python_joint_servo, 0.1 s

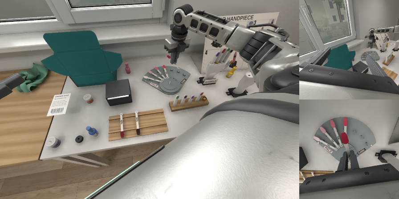R joints 53 61 -52 81 73 -93 21, 466 -424 128, -1 1 -100, -12 -99 -1, 9. L joints 14 40 1 133 -94 52 -42, 423 129 380, 54 -84 -7, -79 -48 -38, 110. Torso joints 464. Base. Head -33 56. Camera 100 -38 525, 47 -30 -83, -54 -84 0
right.servo_j([0.926, 1.064, -0.901, 1.409, 1.273, -1.615, 0.362])
right.gripper.move(0.009)
left.servo_j([0.252, 0.698, 0.025, 2.313, -1.635, 0.903, -0.730])
left.gripper.move(0.110)
torso.move(0.464)
base.move(0.000, 0.000, 0.000)
head.move(-0.568, 0.978)

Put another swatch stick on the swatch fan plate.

right.servo_j([0.924, 0.972, -0.888, 1.184, 1.206, -1.551, 0.572])
right.gripper.move(0.000)
left.servo_j([0.252, 0.698, 0.025, 2.312, -1.635, 0.903, -0.731])
head.move(-0.567, 0.977)
